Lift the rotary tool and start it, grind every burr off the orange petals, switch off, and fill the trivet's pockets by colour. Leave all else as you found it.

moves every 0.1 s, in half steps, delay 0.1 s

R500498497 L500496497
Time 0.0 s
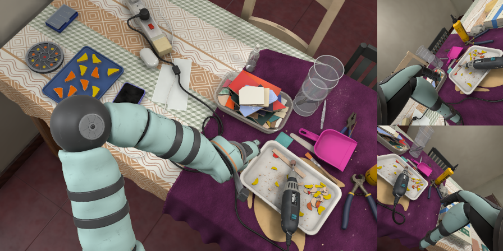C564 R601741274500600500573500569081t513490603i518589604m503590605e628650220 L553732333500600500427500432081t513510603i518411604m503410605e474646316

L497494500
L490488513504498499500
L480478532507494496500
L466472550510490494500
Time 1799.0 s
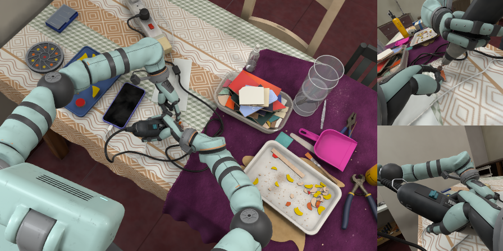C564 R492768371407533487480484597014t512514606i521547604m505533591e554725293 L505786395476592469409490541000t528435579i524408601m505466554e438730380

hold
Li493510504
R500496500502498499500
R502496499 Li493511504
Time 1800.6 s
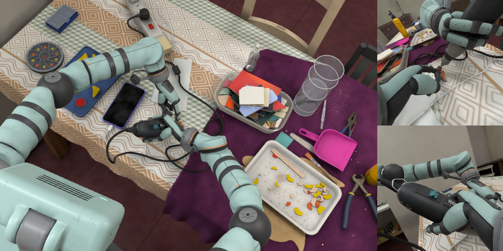C564 R493768371407533484478483596014t512514606i521547604m505533591e553725294 L505786395476592469409490541000t528435579i524408602m505466554e437730380

hold
R502496499500496500500
hold
hold
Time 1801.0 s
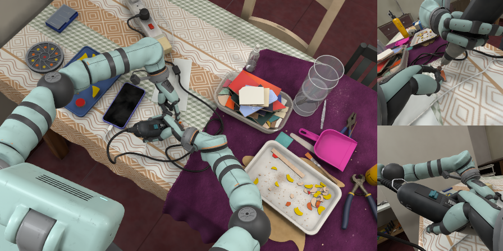C564 R493768371407533483477484596014t512514606i521547604m505533591e553724294 L505786395476592469409490541000t528435579i524408602m505466554e437730380

R500496497
R500496497502498499500 Li494510503
R502496499
R502496499500498500500
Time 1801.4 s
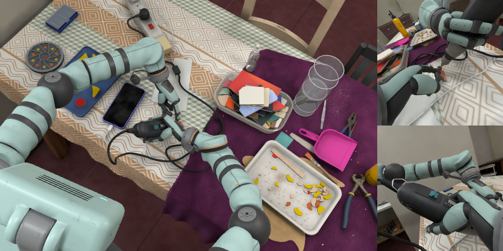C564 R493768371407534482476484596014t512514606i521547604m505533591e553724294 L505786395476592469409490541000t528435579i524408602m505466554e437730380

R502496499500498500500
hold
R502496499500498500500
hold
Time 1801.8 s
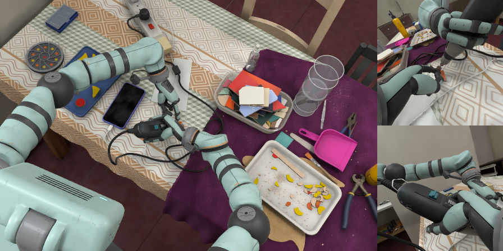C564 R493768371408534482475484596014t512514606i521547604m505533591e553724294 L505786396476592469409490541000t528435579i524408602m505466554e437730380

hold
R502496499502498499500
hold
R502496499500498500500
